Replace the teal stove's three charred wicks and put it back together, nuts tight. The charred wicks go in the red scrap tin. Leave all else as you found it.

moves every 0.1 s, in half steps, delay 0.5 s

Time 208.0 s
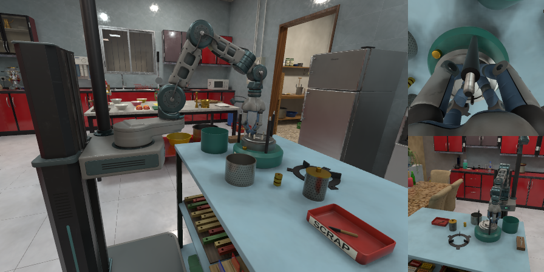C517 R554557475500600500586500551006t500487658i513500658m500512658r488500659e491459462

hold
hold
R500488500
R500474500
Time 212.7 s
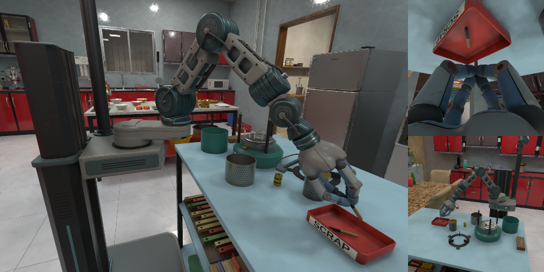C517 R586569356558576471580454538002t500489656i511500656m500510657r490500657e506469405

R500512500m502481488
R500506500m502481488
Rm502481488
Rm502481488
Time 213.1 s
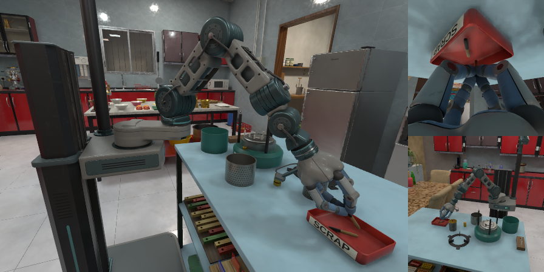C517 R586575356558576471580454538002t500489656i511500656m500510657r490500657e509472403

Rm502481488
Rt500508496i485500492m501485492r515500491
Rt500503498i495500497m500495497r505500497
Rt500499500i501500500m500501500r499500500
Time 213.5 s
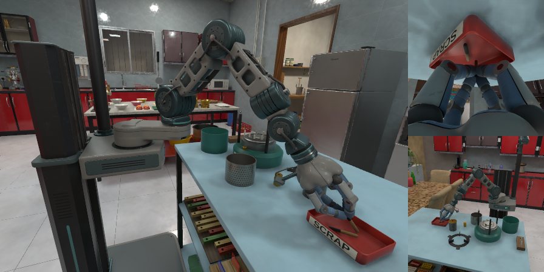C517 R586577356558576471580454538002t500489656i511500657m500510657r490500657e509473402

Rt500497500i503500500m500503500r497500500
Rt500497500i503500500m500503500r497500500
hold
Rm500503500r496500500
Rt500499501i502500500m500503500
Rt500498501
hold
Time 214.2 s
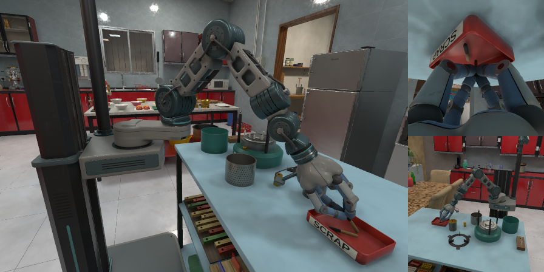C517 R586577356558576471580454538007t500486656i514500657m500513657r487500657e509473402

hold
Rm500501500
R500496500
R500486500
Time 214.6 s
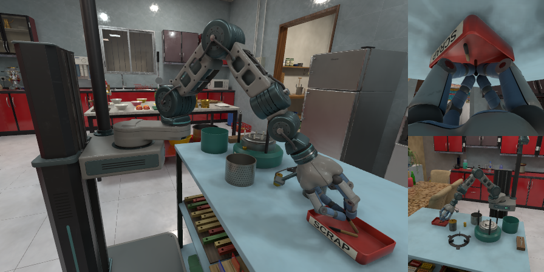C517 R586577356558576471580454538012t500484657i516500657m500516657r484500657e509473402

R499470502
R498446504
R499424508499500502500t500499500i501500500m500501500r499500500
R497404521501500503500
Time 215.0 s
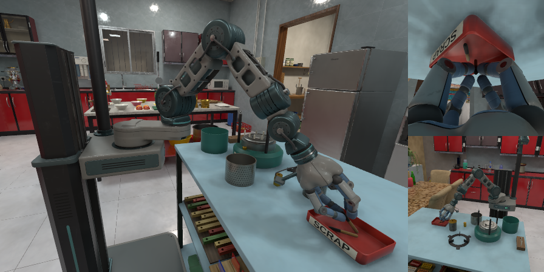C517 R586577356558576471580454538015t500483657i517500657m500517657r483500657e509473402

R497398540502500505500
R494406561504498506500
R493420580503498508500
R491438594504498511500
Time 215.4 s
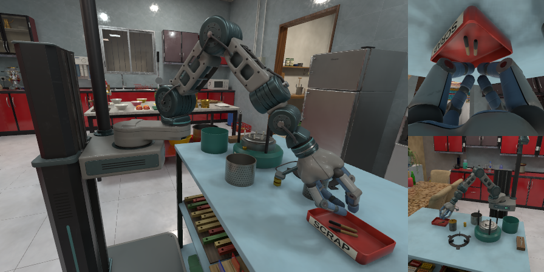C517 R586569356558576471580454538015t500483657i517500657m500517657r483500657e505468406

R492454606504500511500
R491468612504500511500
R490474614506498511500
R489478613505498513500e480494563
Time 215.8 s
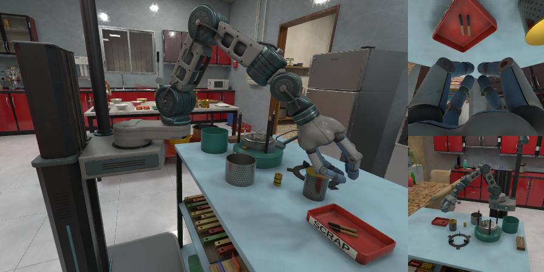C517 R585549366555579472581456538017t500482657i517500657m500518657r482500657e496459418

R489478613505498513500
R490480616505498513500
R489478611504498511500
R489478611504498511500
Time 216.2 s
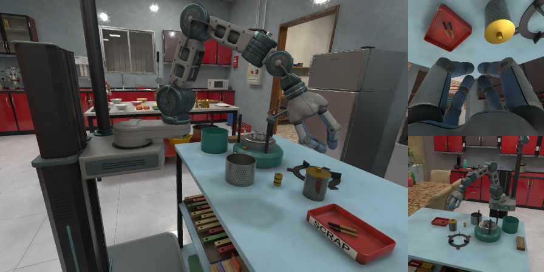C517 R582540387550583475584461538017t500482657i517500657m500518657r482500657e489456432

R489478613506498511500
R489478613506498511500
R489480611506500511500
R489484613506500511500
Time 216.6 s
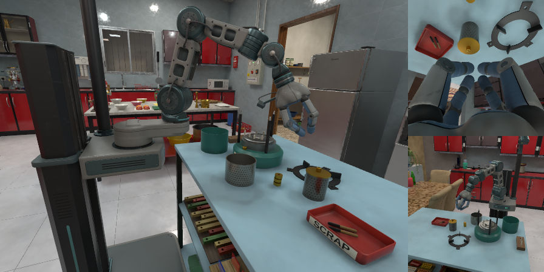C517 R579535411543588478587467538017t500482657i517500657m500518657r482500657e485455443

R486492614505498513500
R484498613505498513500
R482504613506498511500
R480512612506498511500
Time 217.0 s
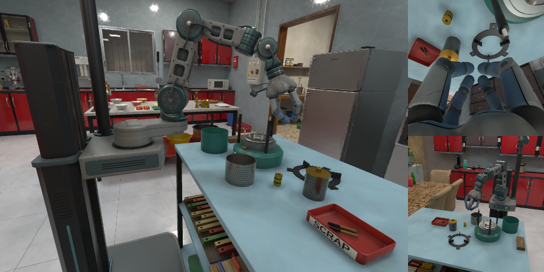C517 R576531434536592482589473538017t500482657i517500657m500518657r482500657e483455452

R479520609506498511500
R480528607506498511500
R477536606506498511500
R476542603506498511500
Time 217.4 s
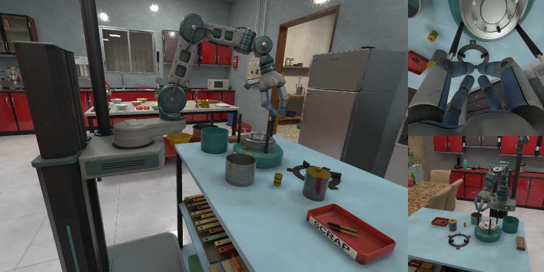C517 R573529458528595486590479537017t500482657i517500657m500518657r482500657e485456460

R475546600507498510500
R473550600507498510500
R474550598507498510500
R474552598506496511500
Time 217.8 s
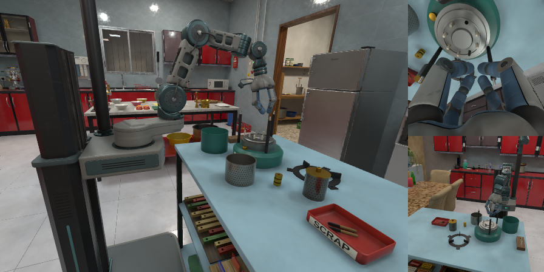C517 R568534481520597489591485538017t500482657i517500657m500518657r482500657e488459469

R474552598507498510500
R472552597507498510500
R473550595507498510500
R478544584507498510500
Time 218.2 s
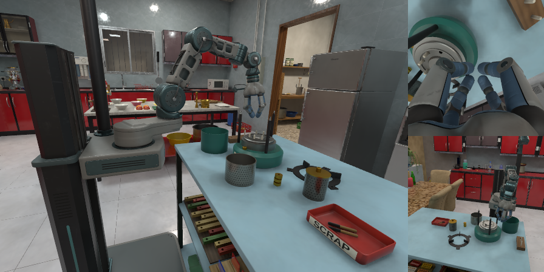C517 R562544502513599493592491538017t500482657i517500657m500518657r482500657e491464478

R482536569506498507500
R488524547505498504500
R492514527
R498506510504500502500
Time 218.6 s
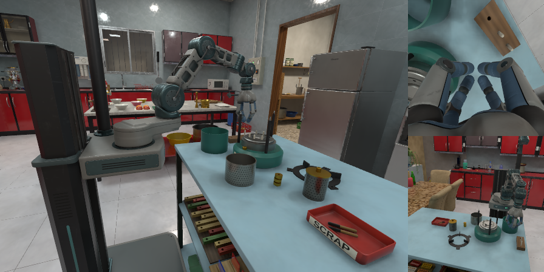C517 R555555523505600496592496539017t500482657i517500657m500518657r482500657e495471488

R501502503502500501500
hold
hold
R501510498
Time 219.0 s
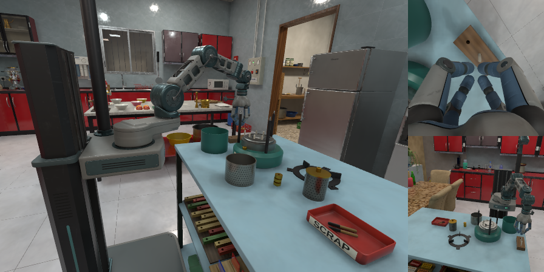C517 R552562536501600499591500540017t500482657i517500657m500518657r482500657e497476494

R501524498
R501540498
R500548500
R500542500
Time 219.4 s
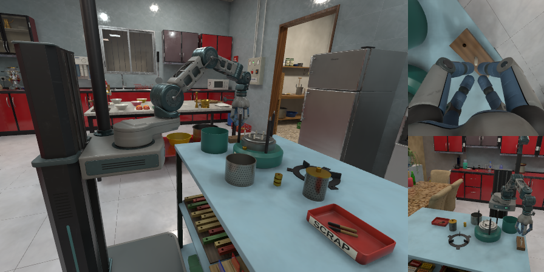C517 R551562537500600500591500540017t500482657i517500657m500518657r482500657e497477494

R500528500
hold
hold
hold
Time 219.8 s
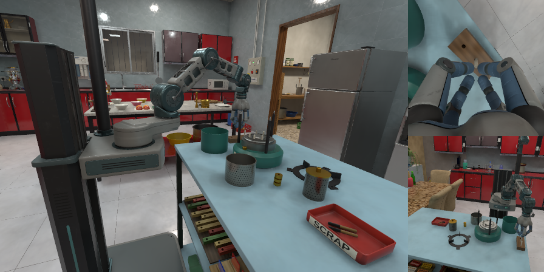C517 R552568536500600500591500540017t500482657i517500657m500518657r482500657e498479495

R500500500t500505500i496500500m500496500r505500500
hold
Rt500505500m500496500r505500500
Rt500505500i496500500m500495500r505500500
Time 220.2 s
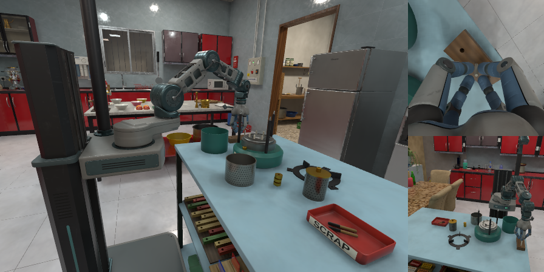C517 R552573536500600500591500540017t500482657i517500657m500518657r482500657e499480495

Rt500505500i496500500r505500500
Rt500505500m500495500r506500500
Rt500503498i496500498m500495497r505500497
Rt500508494i488500493m500487492r513500492
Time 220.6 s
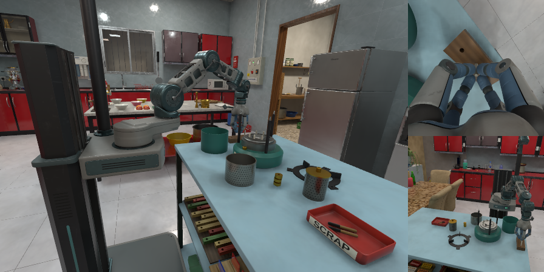C517 R552573536500600500591500540009t500487657i514500657m500515657r487500658e499480495

Rt500512492i482500489m500481488r518500488
Rt500509495i486500492m500485492r514500491
Rm500486492
hold
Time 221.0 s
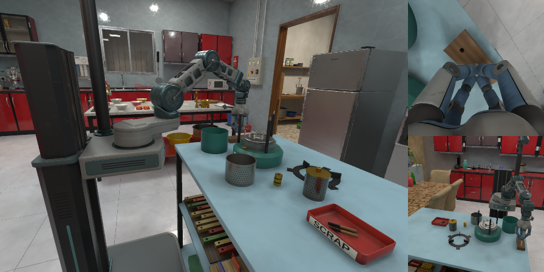C517 R552573536500600500591500540004t500489659i513500658m500513658r489500659e499480495

Rt500509495i486500492m500485491r515500491
hold
Ri485500491
Rt500510495m500484491r516500491
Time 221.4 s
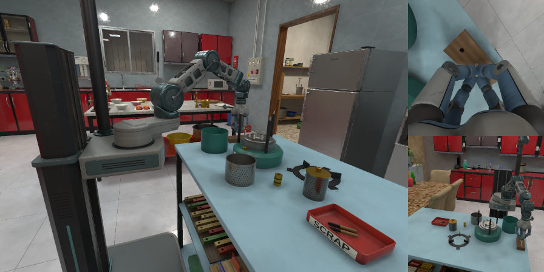C517 R552573536500600500591500540002t500490657i511500657m500512657r490500657e499480495

R500494500t500510494m500483490r516500490
R500486500i484500490r517500490
R500468500
R501448498t500511494i483500490m500482489
R500436489r518500489
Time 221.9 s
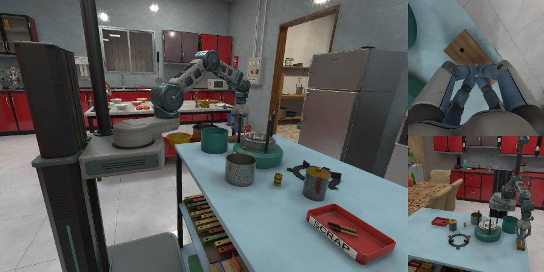C517 R552573536500600500591500540002t500490657i511500657m500512657r490500657e499480495

R502436472e482472481
R501440450499498502500i482500489m500481489
R499444429499496502500r519500489
R502446413500494500500t500512494i481500489m500480488r519500488
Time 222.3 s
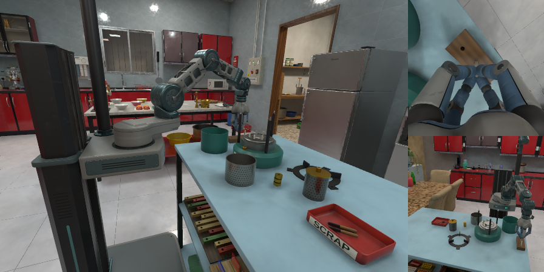C517 R552567536500600500591500540002t500490656i511500656m500512657r490500657e498478494

R502446407
R502446409499494502500
R502448407499494502500
R502448407
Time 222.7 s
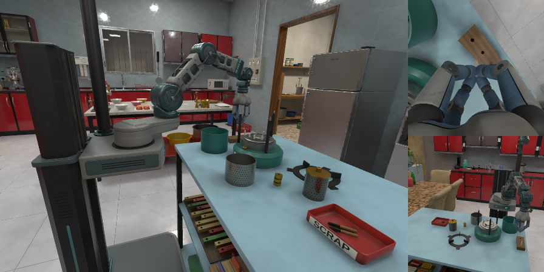C517 R552554527500600500591500542002t500490656i511500656m500512657r490500657e494470488

R501448406498496499500
R502450409498494499500
R502452407499494502500
R504456412499496502500
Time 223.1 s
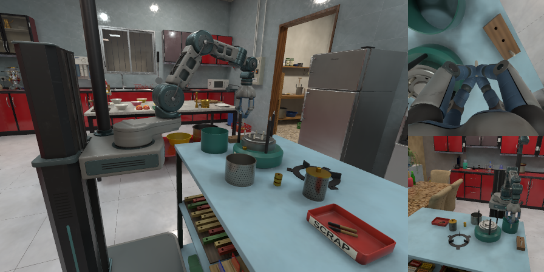C517 R553543508500600501589500546002t500491657i511500656m500512657r490500657e490462475

R503464425499496502500
R501474444
R502484461
R503490479
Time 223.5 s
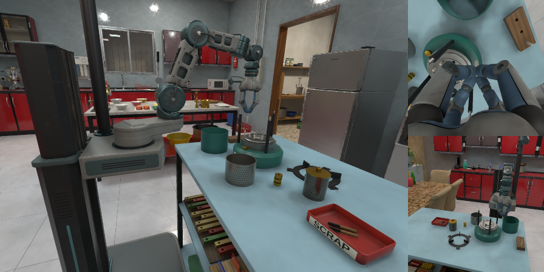C517 R553533489501600500587499549002t500491657i511500656m500512657r490500657e485457465

R501496492
hold
hold
R499500502
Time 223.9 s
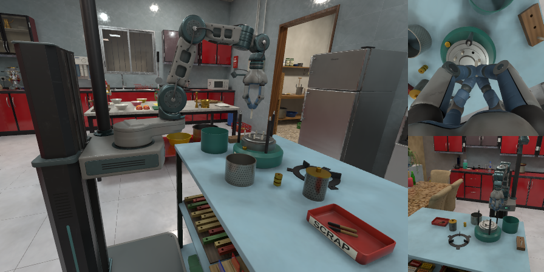C517 R554527476500600500586500550002t500491657i511500656m500512657r490500657e484456459

hold
hold
R500508500
R500522500500498500500
R500542500i481501488m501480487r519501488
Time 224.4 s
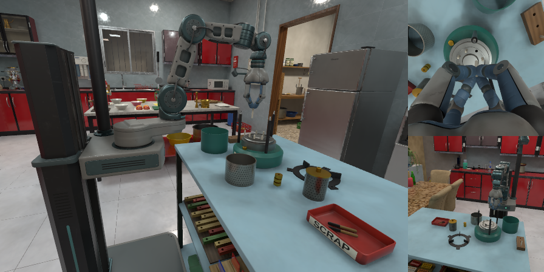C517 R554526475500600500586500550002t500491657i511500656m500512657r490500657e484456459

R500558500
R500566500
R500564500
R501548498
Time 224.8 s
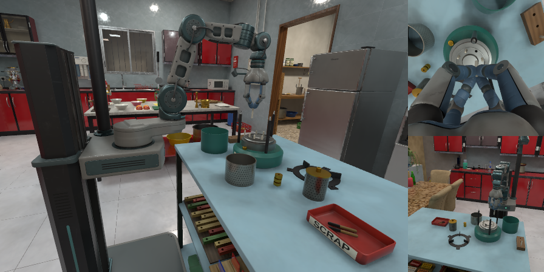C517 R554527475500600500586500550002t500491657i511500656m500512657r490500657e484456459

R501530498
R500514500
hold
hold
